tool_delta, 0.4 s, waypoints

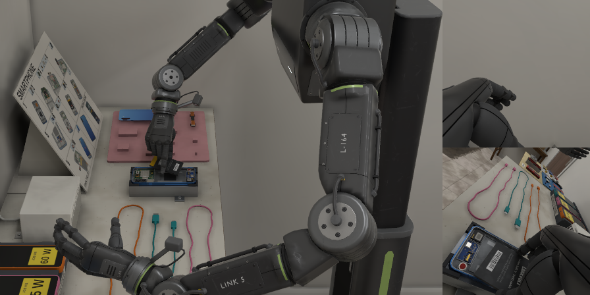R -107 907 1586, 5 100 -1, -18 0 -98, 35, tips 13 11 104, 12 78 107, 5 38 54, -9 35 48, -18 35 44. L -204 722 1040, -43 -17 89, 86 23 46, 81, tips 13 10 103, 18 -89 104, 3 -89 105, -11 -90 102, -24 -88 86. Base. Camera 971, 1 48 88, 100 -3 0

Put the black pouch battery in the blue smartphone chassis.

R510516504501498476485t500507500i501497501m500500500r500500500l500500500 L500500500 B500500500
